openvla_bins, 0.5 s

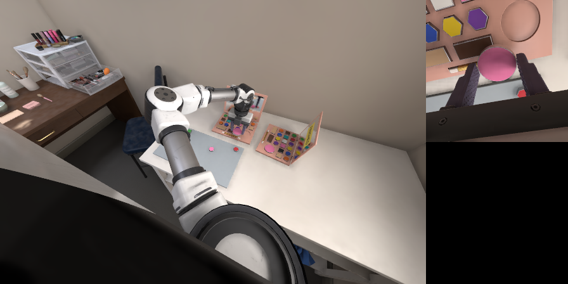R 133 -64 771, 0 62 78, 89 35 -28, 52. Base. Camera 622, 0 -62 -78

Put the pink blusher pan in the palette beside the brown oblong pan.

162 127 142 128 126 126 109 128 128 128
